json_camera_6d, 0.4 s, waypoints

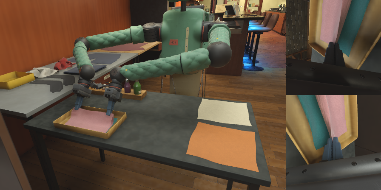R -356 71 1036, -19 96 -21, -31 -26 -91, 2. L -171 93 966, -19 96 -21, 31 26 91, 2. Base. Camera 525, -5 -91 -41
{"right": {"position": [-0.356, 0.071, 1.036], "rotation": [0.931, 0.109, -0.349, -0.312, -0.260, -0.914], "gripper": 0.002}, "left": {"position": [-0.171, 0.093, 0.966], "rotation": [-0.930, -0.111, 0.351, 0.314, 0.262, 0.913], "gripper": 0.002}, "base": [0.000, 0.000, 0.000]}

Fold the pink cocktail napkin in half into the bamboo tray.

{"right": {"position": [-0.349, 0.081, 1.057], "rotation": [0.930, 0.113, -0.348, -0.307, -0.279, -0.910], "gripper": 0.000}, "left": {"position": [-0.164, 0.102, 0.986], "rotation": [-0.930, -0.109, 0.352, 0.312, 0.279, 0.908], "gripper": 0.000}, "base": [0.000, 0.000, 0.001]}
